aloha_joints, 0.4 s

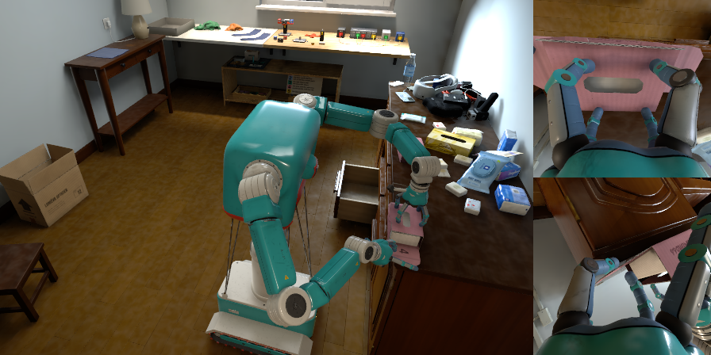R joints 31 49 -46 120 36 -42 10, 467 -112 16, 55 62 -56, 24 53 81, 16, tips 0 -15 123, 98 0 106, 0 15 123, -94 0 110. L joints 88 24 -72 73 86 -91 26, 511 41 77, -2 3 -100, -77 64 4, 94, tips 0 54 123, 54 0 123, 0 -54 123, -54 0 123. Torso joints 317. Base. Camera 299 -1032 924, -24 78 -58, 96 29 0
[1.542, 0.415, -1.265, 1.270, 1.502, -1.580, 0.455, 0.75, 0.000, 0.054, 0.123, 0.054, 0.000, 0.123, 0.000, -0.054, 0.123, -0.054, 0.000, 0.123, 0.542, 0.849, -0.807, 2.100, 0.621, -0.737, 0.179, 0.13, 0.000, -0.015, 0.123, 0.098, 0.000, 0.106, 0.000, 0.015, 0.123, -0.094, 0.000, 0.110, 0.317, 0.000, 0.000, 0.000]

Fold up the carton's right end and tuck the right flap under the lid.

[1.541, 0.408, -1.270, 1.255, 1.505, -1.587, 0.450, 0.75, 0.000, 0.054, 0.123, 0.053, 0.000, 0.123, 0.000, -0.054, 0.123, -0.054, 0.000, 0.123, 0.824, 1.006, -0.970, 2.004, 1.248, -0.540, -0.177, 0.13, 0.000, -0.015, 0.123, 0.099, 0.000, 0.106, 0.000, 0.015, 0.123, -0.094, 0.000, 0.110, 0.317, 0.000, 0.000, 0.000]
